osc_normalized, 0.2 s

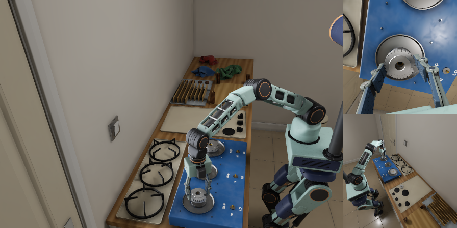R 492 450 977, -1 1 -100, -86 -51 0, 69. Base. Camera 339 1294 1886, 24 -82 -51, -97 -25 -5

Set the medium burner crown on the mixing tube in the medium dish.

[-0.004, 0.000, -0.012, -0.003, 0.014, 0.001, 0.13, 0.000, 0.000, 0.000]
